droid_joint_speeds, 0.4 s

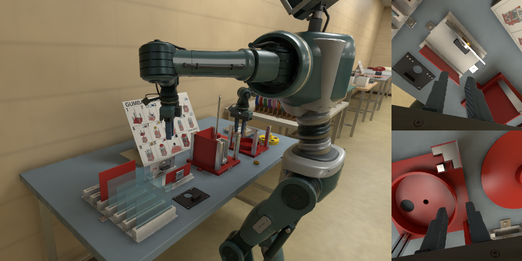R joints 64 59 -94 107 -112 69 -38, 396 -280 806, 1 0 -100, 100 0 1, 28. L joints 91 60 -107 113 86 -73 -94, 405 254 913, -1 -6 -100, 53 -84 4, 26. Torso joints 430. Base. Camera -232 909 1255, 58 -74 -33, -77 -63 6

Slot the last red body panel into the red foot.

[0.00, 0.00, 0.00, -0.01, 0.00, -0.01, 0.00, 0.75, -0.02, 0.53, 0.03, -0.31, 0.18, 0.05, 0.27, 0.77, 0.003, 0.000, 0.000, 0.000]
